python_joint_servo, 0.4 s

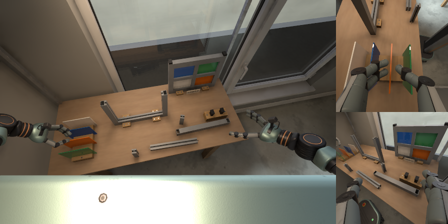R joints -37 61 103 138 -30 -7, 405 -332 1061, 59 65 -48, 71 -70 -7, 126, tips 0 -75 146, 12 74 147, -12 74 147. L joints -3 51 62 88 -79 -20, 373 503 964, 11 -52 -85, -98 -21 0, 14, tips 0 16 145, 12 -15 147, -12 -16 147. Torso joints 940. Base. Head 0 61. Camera 117 0 1684, 49 0 -87, 0 -100 0
right.servo_j([-0.640, 1.060, 1.789, 2.401, -0.528, -0.120])
right.gripper.move(0.126)
right.move_thumb(0.000, -0.075, 0.146)
right.move_index(0.012, 0.074, 0.147)
right.move_middle(-0.012, 0.074, 0.147)
left.servo_j([-0.057, 0.895, 1.083, 1.537, -1.371, -0.351])
left.gripper.move(0.014)
left.move_thumb(0.000, 0.016, 0.145)
left.move_index(0.012, -0.015, 0.147)
left.move_middle(-0.012, -0.016, 0.147)
torso.move(0.940)
base.move(0.000, 0.000, 0.000)
head.move(-0.001, 1.063)

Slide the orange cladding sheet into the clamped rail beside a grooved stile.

left.servo_j([-0.002, 0.821, 1.004, 1.462, -1.364, -0.386])
left.gripper.move(0.013)
left.move_thumb(0.000, 0.015, 0.145)
left.move_index(0.012, -0.013, 0.146)
left.move_middle(-0.012, -0.014, 0.146)
